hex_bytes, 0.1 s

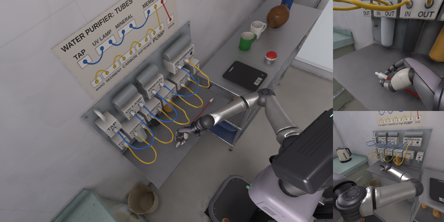R -72 952 371, -39 71 -59, -84 0 55, 5, tips 14 27 103, 14 52 104, 6 37 55, -9 34 50. Base. Camera 1786, -13 85 51, 99 15 0

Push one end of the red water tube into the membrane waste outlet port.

7DF802823800800800F23800800800800800800800800800800800800800800800
